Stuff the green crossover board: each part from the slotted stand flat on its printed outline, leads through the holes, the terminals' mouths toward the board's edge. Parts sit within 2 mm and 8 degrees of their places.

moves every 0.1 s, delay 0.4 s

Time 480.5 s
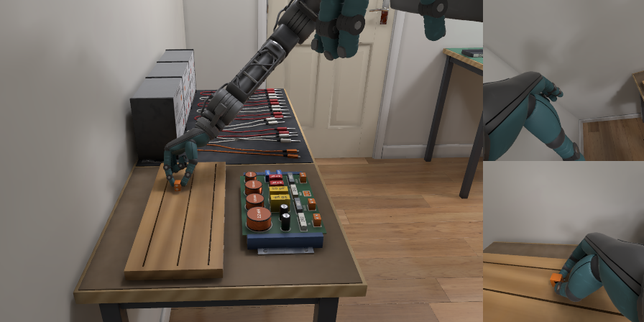C527 R458618455497576435400499503003t515535624i516560625m507545563r490543556e538540544 L529513335499600499590501544096t515512623i521394624m504394625r487393622e618509302

Rt500497500m500500502r500499503
Rt500498500i499502500m500499506r500499505
Rr500499505
Rr500499505
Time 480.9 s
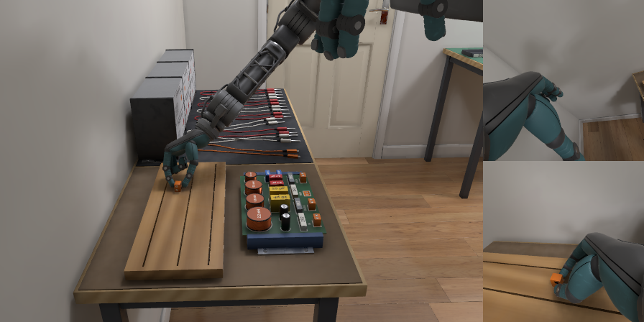C527 R458618455497576435400499503008t514531624i516563625m507545563r490543556e538540545 L529513335499600500590501544096t515512623i521394624m504394625r487393622e618509302

Rt501499500m500498504r500499505
Rm499499504r500499504
hold
Rm500500502
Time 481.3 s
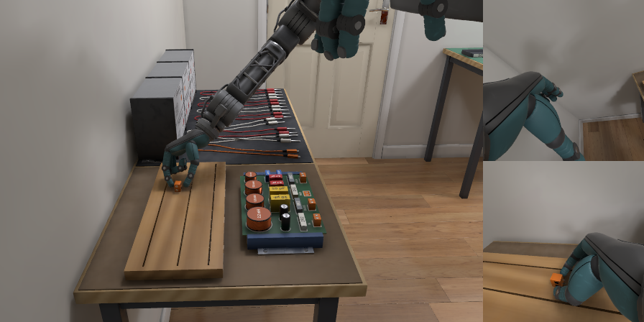C527 R458618455497576435400499503011t514529624i515566625m507544568r490542561e538540545 L529513335499600500590501544096t515512623i521394624m504394625r487393622e618509302

R500495500501500500500t500499500i500501500m500501502
R500486499504500500500
R499482498508500499500
R499487497514501499500m500501501
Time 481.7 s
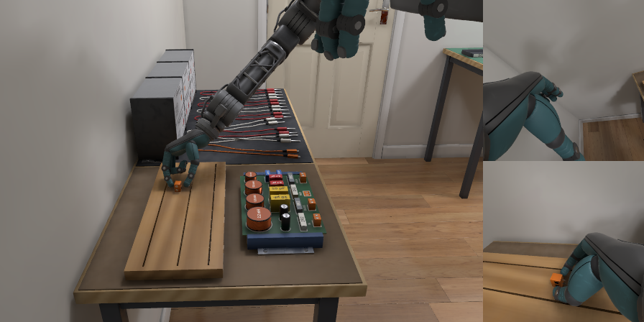C527 R458618455497576435400499503011t515528624i515566625m506542572r490541566e538540545 L529513335499600500590501544096t515512623i521394624m504394625r487393622e618509302

R499494496518501499500e481491497
R501497495520500499500
R499497496520500499500
R500498496521500498500
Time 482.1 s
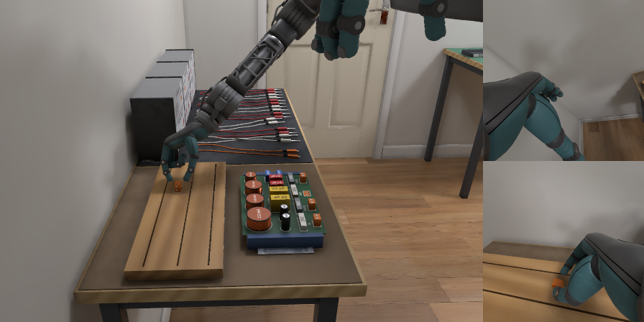C527 R458613455497583444400499503013t515527624i515567625m506543574r490541566e535536546 L529513335499600500590501544096t515512623i521394624m504394625r487393622e618509301

R500498494521501498500
R500498494521501499500
R499498495521500499500
R500499496521500499500
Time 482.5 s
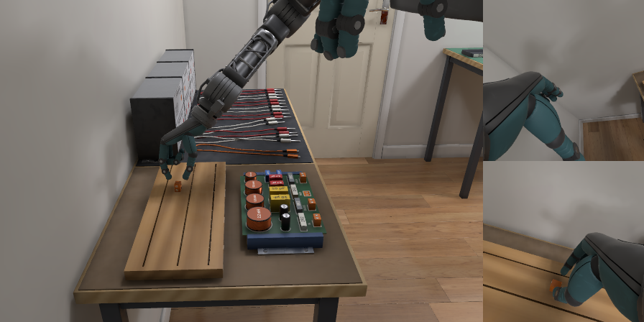C527 R458613454498595469400499504013t515527624i515567625m506544574r490541566e528536542 L529513335499600499590501544096t515512623i521394624m504394625r488393622e618509302

R499499495521501498500
R499499494521501499500
R499499494521500499500
R500500495520500499500
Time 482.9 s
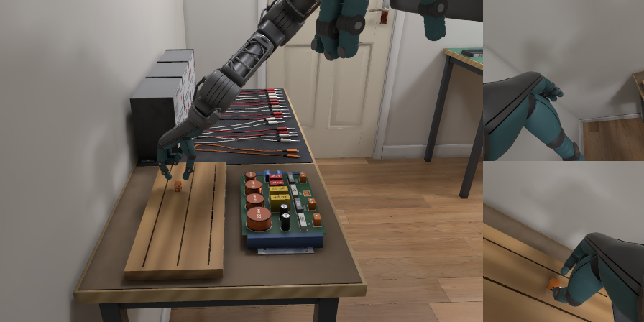C527 R458612453499600498400500504013t515527624i515567625m506544574r490541566e523540533 L529513335499600499590501544096t515512623i521394624m504394625r487393622e618509302

R499500496520501499500e487506468
R499500495521501499500e487504467
R499499495521501499500
R500500495521500498500
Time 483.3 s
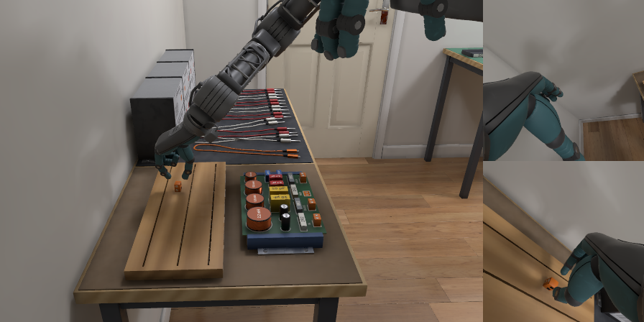C527 R458612452501597526400500505013t515527624i515567625m506544574r490541566e519545521 L529513335499600499590501544096t515512623i521394624m504394625r487393622e618509302

R500501496520500499500
R499501496518501499500
R499503497515501499500
R499505498511500499500
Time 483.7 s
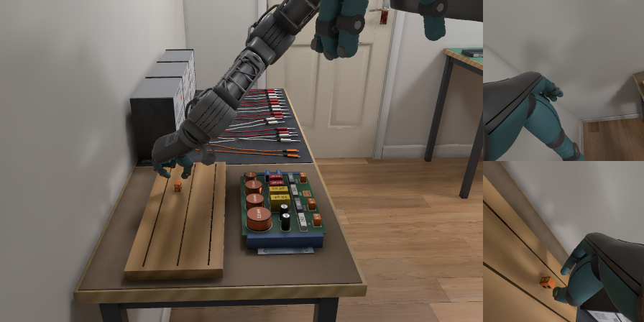C527 R458611451503585552400500506013t515527624i515567625m506544574r490541566e515546507 L529513335499600499590501544096t515512623i521394624m504394625r487393622e618509302

R500505499506500500500
R500503500502500500500
hold
hold
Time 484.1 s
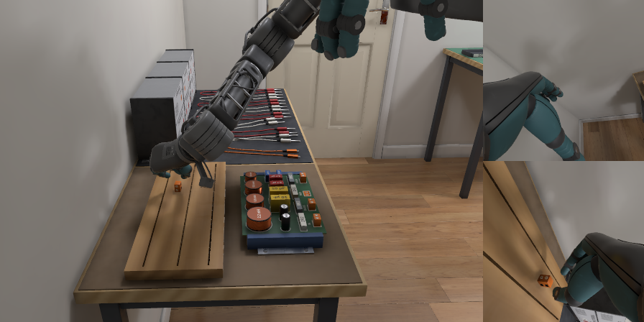C527 R458612451505572570400500507013t515527624i515567625m506544574r490541566e513547496 L529513335499600499590501544096t515512623i521394624m504394625r487393622e618509302

hold
R502505499499499500500
R503511499499498500500
R503516499
R501515499500499501500
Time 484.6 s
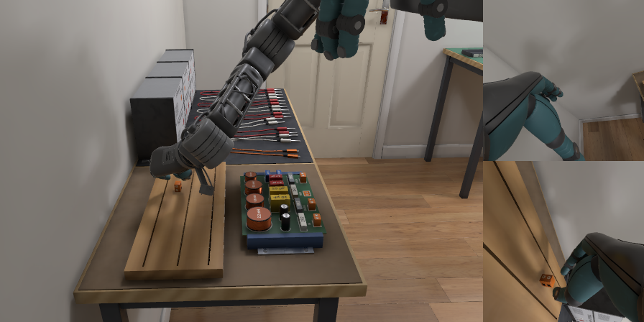C527 R458613451505570571400500507013t515527624i515567625m506544574r490541566e513547495 L529513335499600500590501544096t515512623i521394624m504394625r487393622e618509302

R500510499
hold
hold
Rt500504500i500495500
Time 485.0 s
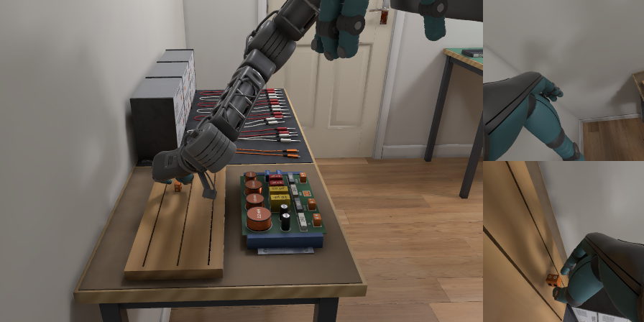C527 R459617450503571570400500505013t515527624i515567625m506544574r490541566e515549494 L529513335499600500590501544096t515512623i521394624m504394625r487393622e618509302

Rt500501500i500499500
Rt501505499i501494499m500500499r500500499
Rt500503500i500495500m499500500r500500501
Rt500502501i500497501m499500500
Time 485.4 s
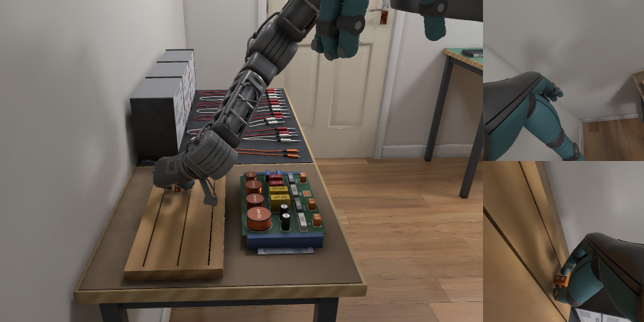C527 R459619450503571570400499504013t515527624i515567625m506544574r490541566e515549493 L529513335499600500590501544096t515512623i521394624m504394625r487393622e618509302

Rt500501501i500497501m500500501r500500501
Rt499503501i500497500
Rt500501500
Rt500507498i501492497m500500499r500500499
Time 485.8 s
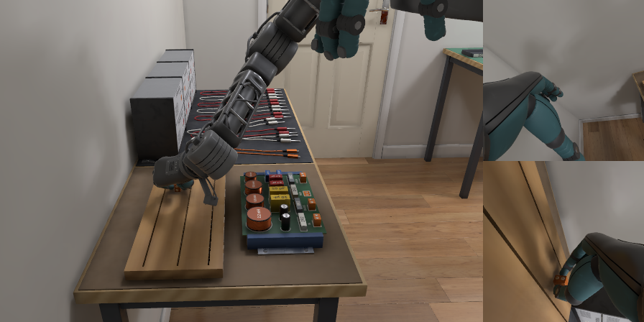C527 R459619450503571570400499504006t516532624i516561625m506544574r490540566e515549493 L529513335499600500590501544096t515512623i521394624m504394625r487393622e618509302

Rt501512496i502487495m500500497r500500497
R500499500t501514495i502486495
R500495500m500500497r500500497
R500490500m500500497r500500497
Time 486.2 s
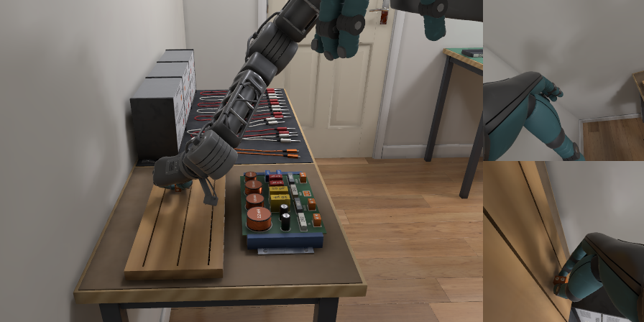C527 R459619450503571570400499504004t515533625i516559626m506544575r490541566e515549493 L529513335499600500590501544096t515512623i521394624m504394625r487393622e618509302

R500489501t502513496m500500497r500500497
R500490500m500500497r500500497
hold
Ri502486495m500500497r500501497
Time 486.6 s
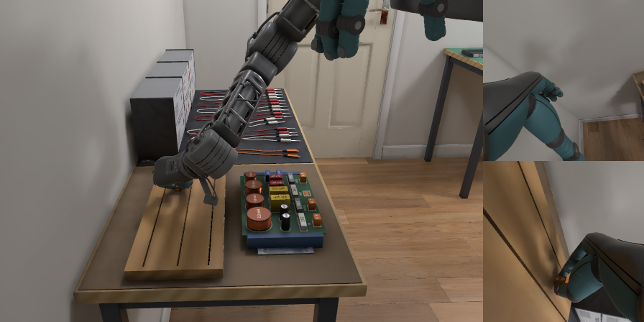C527 R459618450502571570400499504002t515534624i516558625m506544571r490541563e515549494 L529513335499600500590501544096t515512623i521394624m504394625r487393622e618509302

hold
hold
R501495500497500500500m500500497r500501498
R503490500493500500500
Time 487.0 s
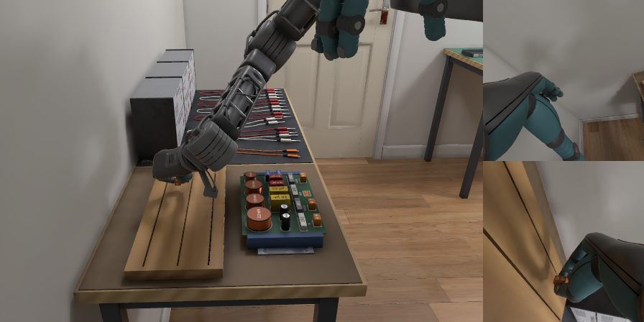C527 R459615450502571570400499504002t515534624i516558625m506544568r490541559e514548495 L529513335499600500590501544096t515512623i521394624m504394625r487393622e618509302

R506491502488500500500
R508495502484499500500i502487495m500501498r500501499e503497531
R510498502482499500500
R509498502481499500500
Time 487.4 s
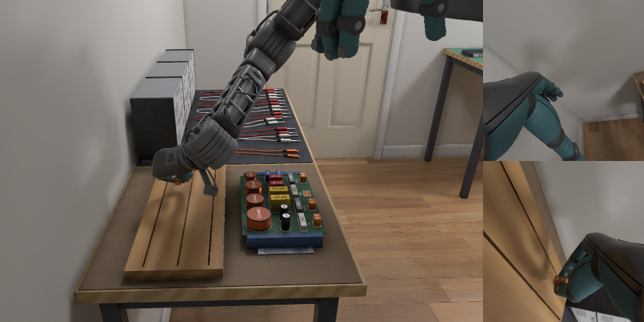C527 R459613450502574567400499504002t515534624i516558625m506544564r490542556e514548498 L529513335499600500590501544096t515512623i521394624m504394625r487393622e618509302

R510499502480500500500
R510499503480500500500
R510500503480500500500
R510500503480500500500
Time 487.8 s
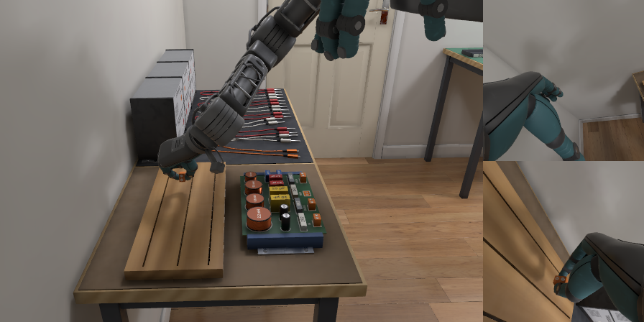C527 R463612450502588548400500503003t515534624i516558625m507545563r490543555e516547511 L529513335499600500590501544096t515512623i521394624m504394625r487393622e618509301

R510500502480500501500
R510500502480499501500
R509500503481499500500
R509500503481500500500e510485529
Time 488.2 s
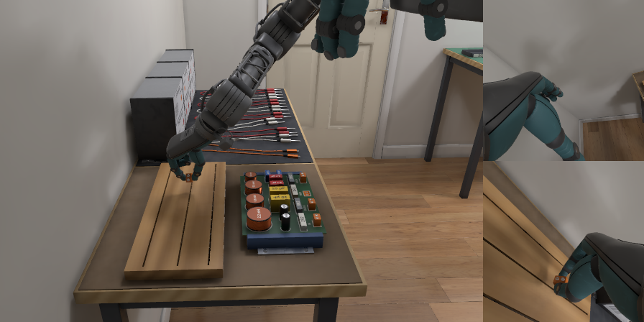C527 R466612450502598522400501503003t515534624i516558625m507545562r490543555e521545524 L529513335499600500590501544096t515512623i521394624m504394625r487393622e618509301

R509500503480500500500
R510501502480500501500
R510501503480499501500
R510502502480499500500
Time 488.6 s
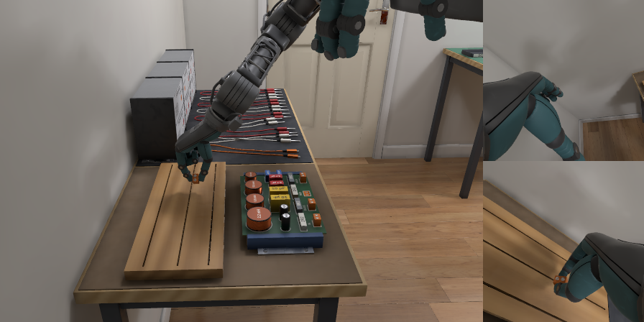C527 R470612450501600495400501502003t515534624i516558625m507545562r490543555e526540536 L529513335499600500590501544096t515512623i521394624m504394625r487393622e618509301

R509501503480499500500
R509501502480500500500
R510502502480500501500
R510502501481500501500
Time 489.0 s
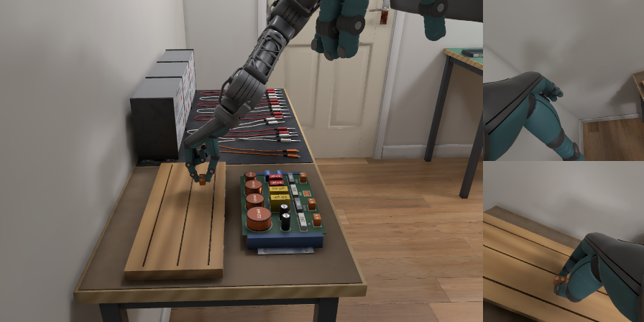C527 R474612450500595468400501501003t515534624i516558625m507545562r490543555e531535545 L529513335499600500590501544096t515512623i521394624m504394625r487393622e618509301

R509503501483499500500
R507504501485499500500
R505508500489500500500
R503511501494500500500
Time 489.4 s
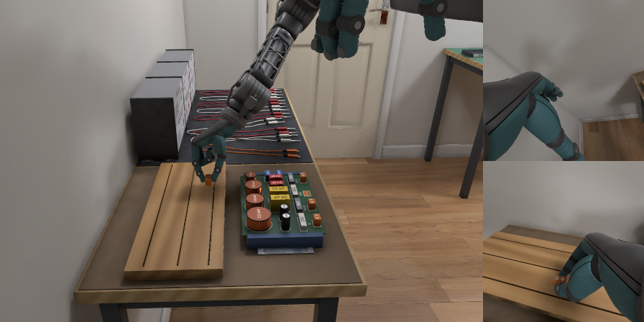C527 R478612450500582443400500500003t515534624i516558625m507545562r490543555e539533551 L529513335499600500590501544096t515512623i521394624m504394625r487393622e618509301

R501509500
R500505500
R500502500
hold
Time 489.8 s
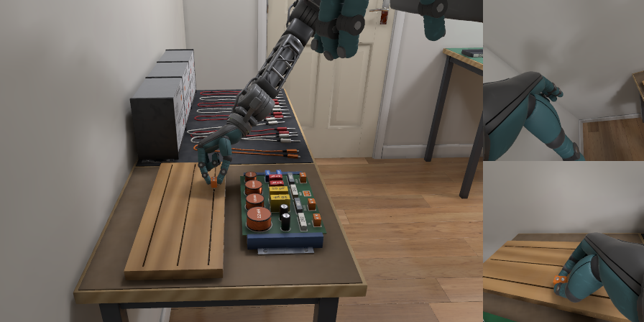C527 R480614450501573431400501499003t515534624i516558625m507545562r490543555e547537551 L529513335499600500590501544096t515512623i521394624m504394625r487393622e618509302

hold
R498500501499501500500
R497500502
R498501502
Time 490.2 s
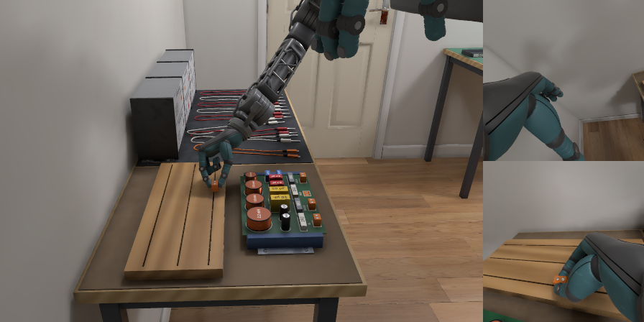C527 R480616450501572431400501499003t515534624i516558625m507545562r490543555e548538550 L529513335499600500590501544096t515512623i521394624m504394625r487393622e618509302

R499501501
R500502500
R500502500
R500502500
R500502500
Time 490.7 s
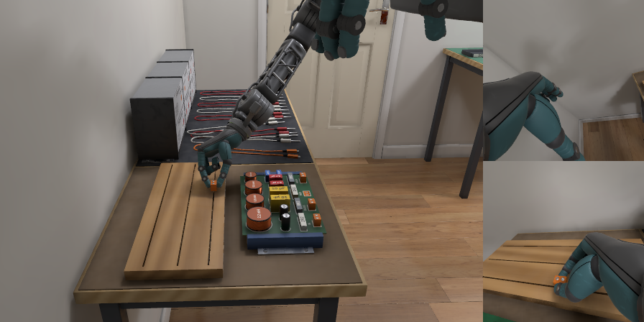C527 R479616451500572430400501500003t515534624i516558625m507545562r490543555e548539550 L529513335499600500590501544096t515512623i521394624m504394625r487393622e618509301

R500502500
R500502500
hold
R500501500
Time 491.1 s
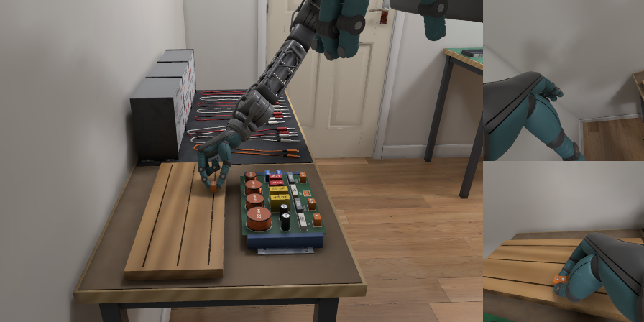C527 R479617451500572430400501500003t515534624i516558625m507545562r490543555e549539549 L529513335499600500590501544096t515512623i521394624m504394625r487393622e618509302

hold
hold
hold
R500501500
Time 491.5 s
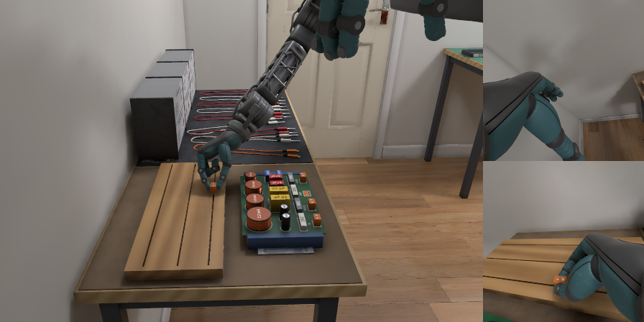C527 R479618451500572430400501500003t515534624i516558625m507545562r490543555e549540549 L529513335499600500590501544096t515512623i521394624m504394625r487393622e618509302

R500503500
R500503500
R500503500t502511497i502490497
Rt501504499i501497499
Rt500499500i500501500
Rt499497500i499503500
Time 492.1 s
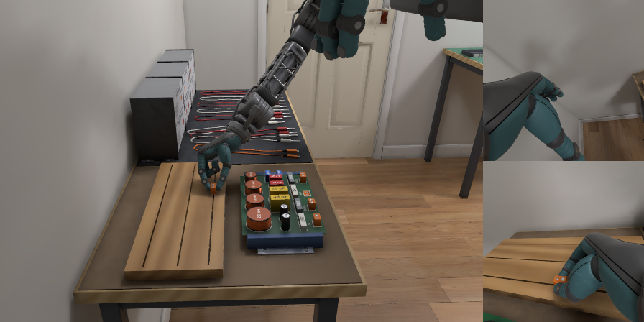C527 R479618451500572430400501500003t515534624i516558625m507545562r490543555e549540549 L529513335499600500590501544096t515512623i521394624m504394625r487393622e618509302

Rt499495500i499505500
Rt499494500i499507500m500499505r500498504
Rt500497500i500505500m500499504r500497506
Ri500502500m500499508r500498508
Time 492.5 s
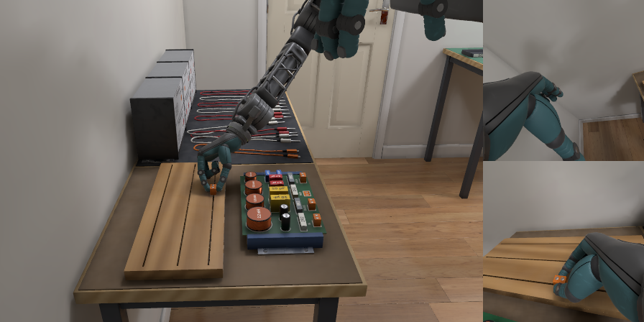C527 R479619451500572430400501500006t516532624i516560625m507545562r490543555e549540549 L529513335499600500590501544096t515512623i521394624m504394625r487393622e618509302

Rm500500504
Rm500501504r500500504
Rm500500502
Rm500500502r500500502
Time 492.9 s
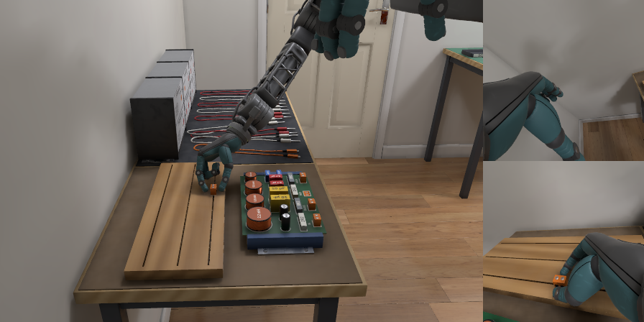C527 R479619451500572430400501500013t515527624i515566625m507544567r490540561e549540548 L529513335499600500590501544096t515512623i521394624m504394625r487393622e618509301

Rm500500502
hold
R500495500500498501500t500496500i500505500m499500502
R500487500501496501500e487486508
R499484500502492502500e479480511
R498488500504487504500
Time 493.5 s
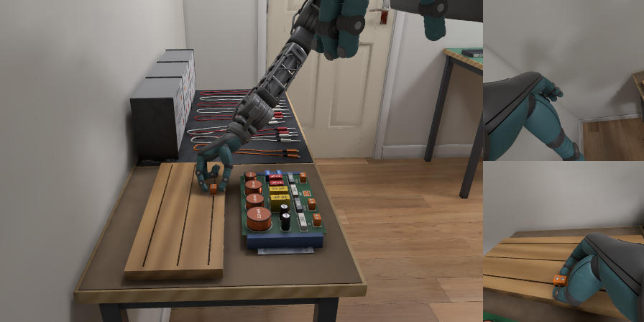C527 R479619451500572430400501500012t515528624i515566625m507544573r490541566e549540548 L529513335499600500590501544096t515512623i521394624m504394625r487393622e618509301

R498495499504483505500t500499500
R499497499505481505500
R498498499505480505500
R498498500505480505500
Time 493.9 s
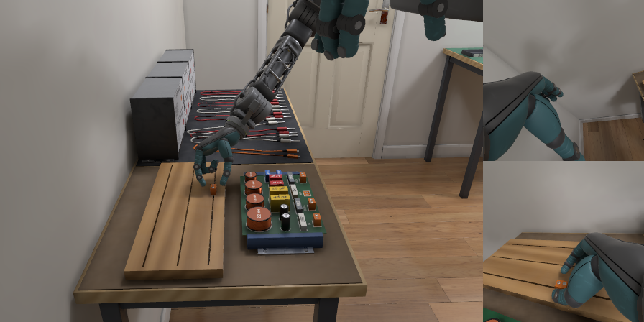C527 R479614451505574433401497489019t515524624i516570625m506544574r490541566e543534552 L529513335499600500590501544096t515512623i521394624m504394625r487393622e618510301

R498499500505481504500
R498499500505481504500
R498498500505481505500
R499498500505480505500
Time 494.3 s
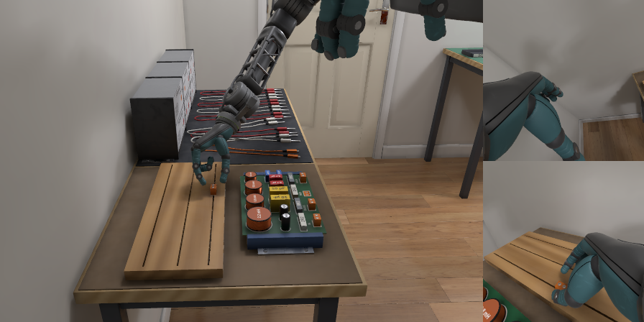C527 R479613450517579441408492463019t515523624i516570625m506544574r490541566e531526552 L529513335499600499590501544096t515512623i521394624m504394625r487393622e618510301

R500498499505480505500
R499498498505481505500
R499499499505481505500
R500499499506480504500
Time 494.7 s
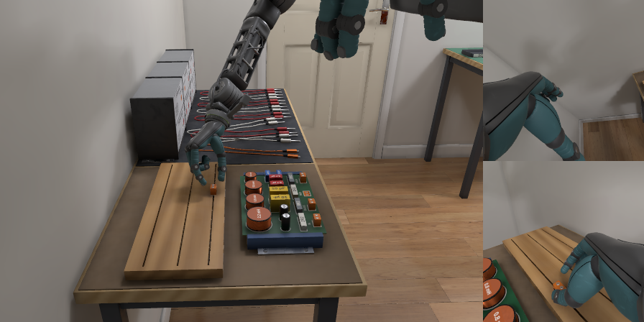C527 R479613450525584452422489439019t515523624i516570625m506544574r490541566e519518549 L529513335499600499590501544096t515512623i521394624m504394625r487393622e618509301

R500499498506480504500
R499498497505480505500e488496489
R500499498505481505500
R500499498505481505500
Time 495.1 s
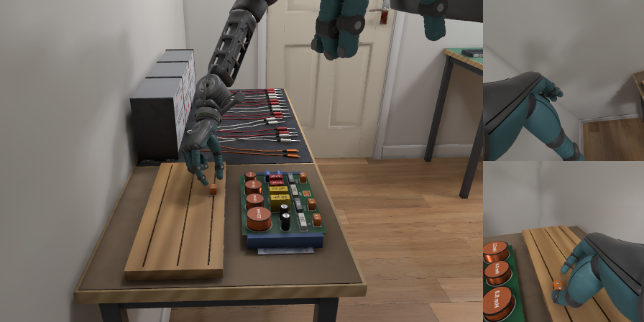C527 R479613450530589466442489419019t515523624i516570625m506544574r490541566e511513544 L529513335499600499590501544096t515512623i521394624m504394625r487393622e618510301

R499498498505480505500
R500498498505480505500
R501499498505481504500
R501499498505483504500
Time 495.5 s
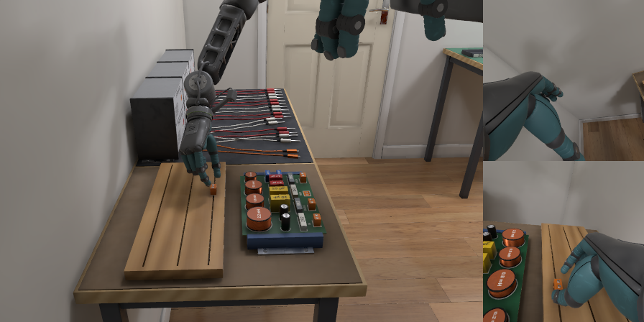C527 R479612450531593481466492406019t515523624i516570625m506544574r490541566e506511539 L529513335499600499590501544096t515512623i521394624m504394625r487393622e618509302

R500501498504486503500
R500503499503490503500
R500504499501494502500
hold
